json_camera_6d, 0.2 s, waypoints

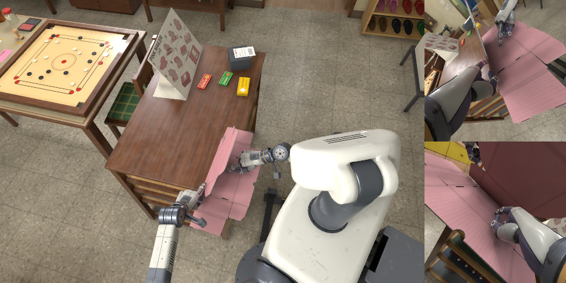R 131 133 1280, -30 50 81, -95 -19 -23, 0, tips 33 78 94, 28 109 122, 5 40 64, -10 38 59, -22 37 55. L -71 268 1152, 9 50 86, -33 83 -45, 0, tips 34 -82 86, 27 -143 97, 5 -40 64, -10 -37 59, -22 -38 54. Base. Camera 1965, -7 -54 -84
{"right": {"position": [0.131, 0.133, 1.280], "rotation": [-0.035, 0.843, -0.537, -0.955, -0.187, -0.232], "gripper": 0.000, "thumb": [0.033, 0.078, 0.094], "index": [0.028, 0.109, 0.122], "middle": [0.005, 0.040, 0.064], "ring": [-0.010, 0.038, 0.059], "little": [-0.022, 0.037, 0.055]}, "left": {"position": [-0.071, 0.268, 1.152], "rotation": [0.942, 0.242, -0.233, -0.325, 0.832, -0.450], "gripper": 0.000, "thumb": [0.034, -0.082, 0.086], "index": [0.027, -0.143, 0.097], "middle": [0.005, -0.040, 0.064], "ring": [-0.010, -0.037, 0.059], "little": [-0.022, -0.038, 0.054]}, "base": [0.000, 0.000, 0.000]}

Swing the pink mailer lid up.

{"right": {"position": [0.134, 0.139, 1.291], "rotation": [-0.029, 0.844, -0.536, -0.967, -0.159, -0.197], "gripper": 0.000, "thumb": [0.033, 0.078, 0.094], "index": [0.027, 0.089, 0.126], "middle": [0.005, 0.040, 0.064], "ring": [-0.010, 0.038, 0.058], "little": [-0.022, 0.037, 0.055]}, "left": {"position": [-0.092, 0.268, 1.172], "rotation": [0.933, 0.263, -0.247, -0.345, 0.849, -0.399], "gripper": 0.000, "thumb": [0.033, -0.078, 0.094], "index": [0.031, -0.146, 0.092], "middle": [0.005, -0.041, 0.064], "ring": [-0.010, -0.037, 0.059], "little": [-0.022, -0.038, 0.054]}, "base": [0.000, 0.000, 0.000]}
